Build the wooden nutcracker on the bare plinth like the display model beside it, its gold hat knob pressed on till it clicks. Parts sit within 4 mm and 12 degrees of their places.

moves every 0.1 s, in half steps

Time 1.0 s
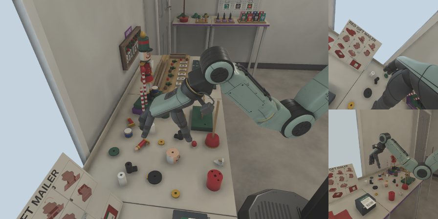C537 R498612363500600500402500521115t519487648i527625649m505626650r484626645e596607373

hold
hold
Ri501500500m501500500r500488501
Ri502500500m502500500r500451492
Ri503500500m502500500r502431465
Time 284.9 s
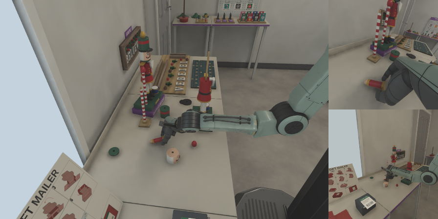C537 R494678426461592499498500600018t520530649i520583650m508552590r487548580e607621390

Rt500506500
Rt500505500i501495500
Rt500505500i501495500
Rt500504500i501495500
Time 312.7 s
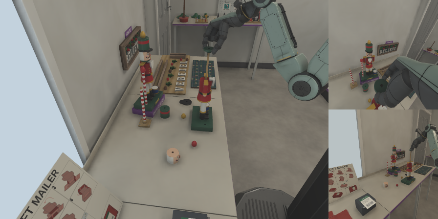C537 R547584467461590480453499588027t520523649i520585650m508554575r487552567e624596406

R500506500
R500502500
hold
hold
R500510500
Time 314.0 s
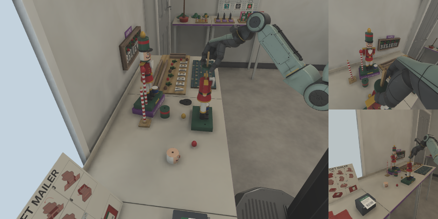C537 R547606467461590479453500588027t520523649i520585650m508554575r487552567e633598395

R500554500
R500546500
R502540499
R500528500
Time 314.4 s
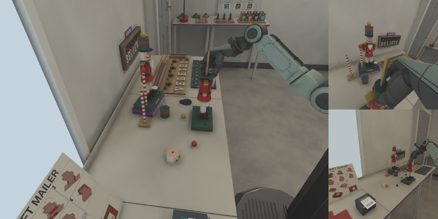C537 R547616467461590480453499588027t520523649i520585650m508554575r487552567e636598391

R500516500
hold
R500502500
hold
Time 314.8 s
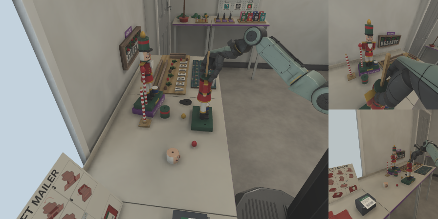C537 R547617467460590480453499588027t520523649i520585650m508554575r487552567e636599390

hold
Rt500513498i502488498
Rt500504499i501496499
Rt500499500i500501500
hold
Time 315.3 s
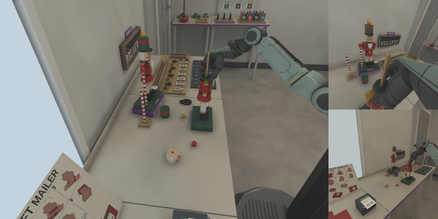C537 R547617467460590480453499588029t520522649i520586650m508554575r487552567e636599390

hold
Rt500499500i500501500
Rt500497500i500503500
Rt500494500i500508500m500499504r500498503
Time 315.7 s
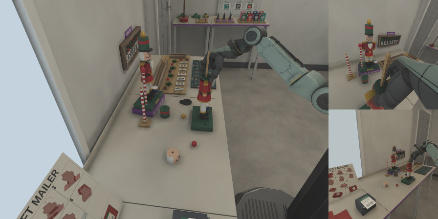C537 R547617467460590480453499588033t520519649i519589650m508554575r487552567e636599390

Rt500496500i500506500m500499507r500497507
Rt499500500m500501508r500497508
Rm500500507r500499507
Rm500500506r500499505
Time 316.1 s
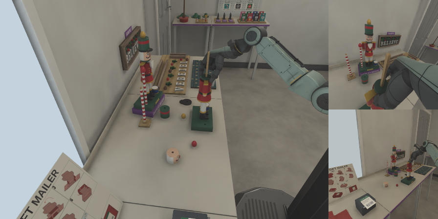C537 R547617467460590480453499588037t519518649i519594650m508553585r487549577e636599390

R503498501m500499505
R512488505r500500502
R522480511
R527476515
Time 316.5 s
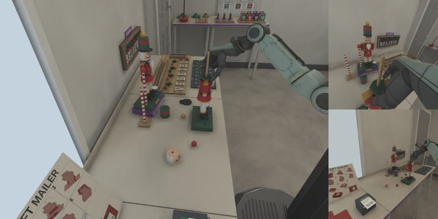C537 R551614469460590480453499588036t519518649i519594650m508552589r487548579e636599390

R526478513
R514488508
R504496503
hold
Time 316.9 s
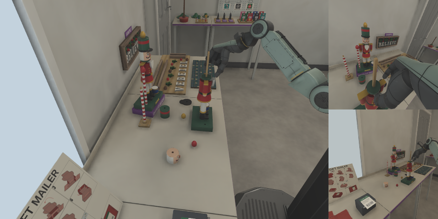C537 R553612470460590480453499588036t519518649i519594650m508552589r487549580e636598391

hold
hold
Rt500497500i501505501m499500505
Rt500488501i504515501m499502524
Rt500477501i506520501m498526549
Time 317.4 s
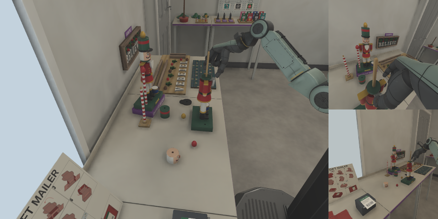C537 R553612470460590480453499588050t519509650i522605651m507552608r487549580e636598391

Rt501477499i509523498m500564551
Rt501483497i507515498m501561531
Ri505509498m502540509
Rm501518500
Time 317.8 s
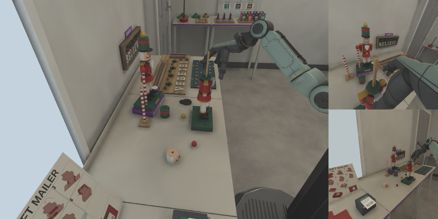C537 R553612470460590480453499588115t520488648i531625649m508619651r487549580e636598391

hold
hold
hold
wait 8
R499486498502500499500t500506501i500496501m500499500
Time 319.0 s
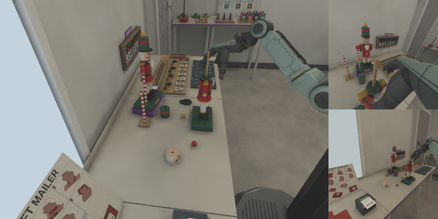C537 R553612470460590480453499588115t520487647i531626649m508625650r487549580e636598391

R495470496503498496500t500510501i500492501m500495500
R490450490502498495500t500511501i500490501m500492500
R484432484502498495500t499511500i500490500m500490500
R471422472502498495500t499510500i500491500m500490500
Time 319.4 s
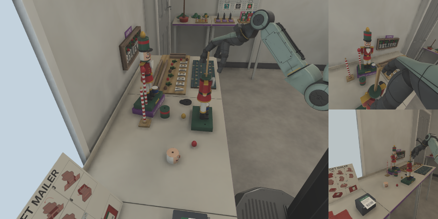C537 R551602468463591481452499588095t520501649i531614650m508617650r487549580e632598396

R461418462503498496500t500510500i500491500m500490500
R452426453t500506500i500490500m501490500
R443438447t500505500i500496500m501495500
R439462442496500502500i500497500m500495500
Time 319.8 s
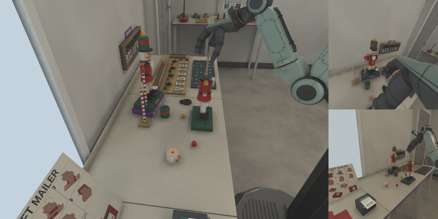C537 R541586459465592482452499588074t519510649i531602650m508605650r487549580e623596402

R439486438496500505500t500501500i500500499m500499500
R442516436495500507500t500505500i500497500m500497500r500500499
R446540434495500507500t500501500i500499500r500500501
R456558435495502507500t500504500i500497500m500497500r500500499
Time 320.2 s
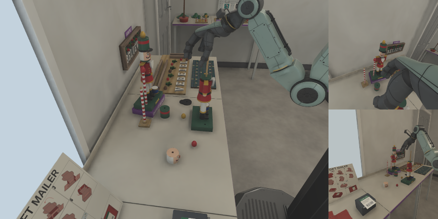C537 R528588444462590480452500588068t519514649i531601650m508602650r487549579e621597398

R463570441496502509500t500498500i499500500m500499500r500500501
R469580444498502508500i500501500
R476584447497504506500i500501500
R481588449
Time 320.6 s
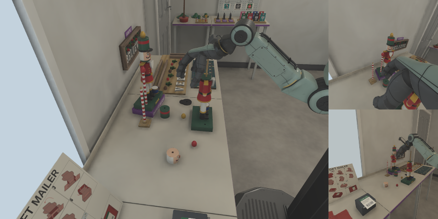C537 R520604432457588478454500589069t519512649i531601650m508601650r487549580e631598390

R484590450497502504500
R487592452498504505500
R488592454
R491592455499502503500
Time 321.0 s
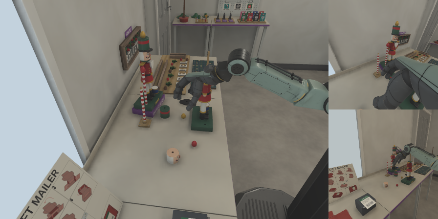C537 R516624421455586479456499590069t519512649i531601650m508601650r487549580e640599387

R492592456498504501500
R492594456498504501500
R492594456
R493594458500504500500
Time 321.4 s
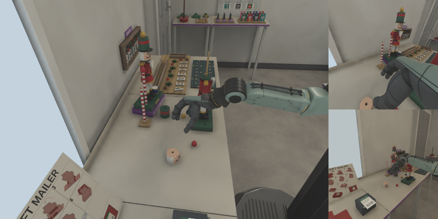C537 R514645411454586479458500591069t519512649i531601650m508601650r487549580e642598387

R492590461
R490580465500504500500
R489568472501504497500
R489550481
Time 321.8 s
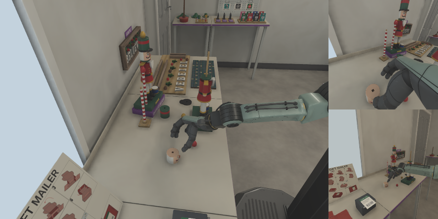C537 R512663404454587481461499592069t519512649i531601650m508601650r487549580e638599388

R492532489499502498500
R495516496
R497504499500500500500
hold
